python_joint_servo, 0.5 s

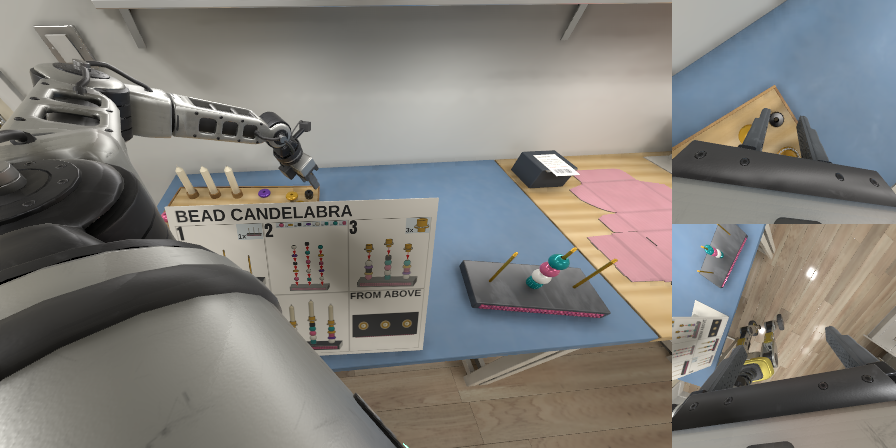R joints -9 137 38 86 -42 110 -154, 346 -312 523, 0 0 -100, 0 -100 0, 110. L joints 86 83 -111 89 -95 40 10, 455 509 75, 42 1 -91, 1 -100 -1, 38. Torso joints 465. Base. Head 44 48. Camera 97 55 517, 48 47 -74, 70 -72 0
right.servo_j([-0.156, 2.391, 0.668, 1.508, -0.727, 1.917, -2.691])
right.gripper.move(0.110)
left.servo_j([1.494, 1.443, -1.935, 1.549, -1.658, 0.698, 0.172])
left.gripper.move(0.038)
torso.move(0.465)
base.move(0.000, 0.000, 0.000)
head.move(0.769, 0.833)

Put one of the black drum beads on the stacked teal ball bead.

right.servo_j([-0.157, 2.393, 0.668, 1.507, -0.727, 1.917, -2.691])
left.servo_j([1.446, 1.422, -1.947, 1.501, -1.630, 0.637, 0.140])
head.move(0.767, 0.832)
